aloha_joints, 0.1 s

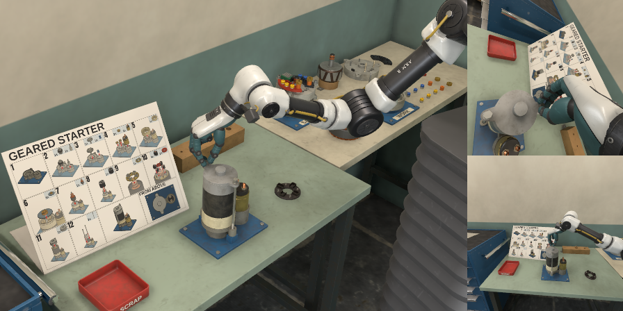R joints 24 22 90 9 -79 19, 549 -401 205, 0 0 -100, 93 -36 0, 0, tips 14 40 124, 25 56 126, 6 53 125, -10 42 56, -22 41 51. Torso joints 449. Base. Camera 1197 760 1107, -44 -71 -56, -86 50 5
[0.419, 0.377, 1.569, 0.155, -1.380, 0.338, 0.00, 0.014, 0.040, 0.124, 0.025, 0.056, 0.126, 0.006, 0.053, 0.125, -0.010, 0.042, 0.056, -0.022, 0.041, 0.051, 0.449, 0.000, 0.000, 0.000]

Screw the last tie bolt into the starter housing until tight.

[0.421, 0.367, 1.568, 0.126, -1.385, 0.371, 0.00, 0.017, 0.056, 0.118, 0.022, 0.048, 0.123, 0.006, 0.046, 0.121, -0.010, 0.043, 0.055, -0.022, 0.042, 0.051, 0.449, 0.000, 0.000, 0.000]
